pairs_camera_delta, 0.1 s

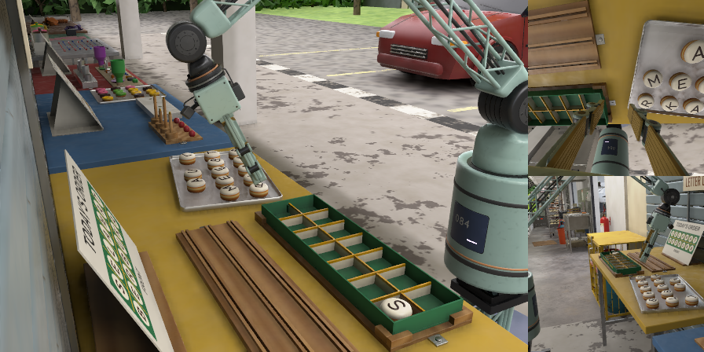R -25 -18 1214, 43 81 39, -20 -34 92, 61. Camera 532, -1 -93 -36

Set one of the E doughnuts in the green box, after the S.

position x=-27 y=-11 z=+47 rotation rx=+0.4 ry=+5.5 rz=+2.5
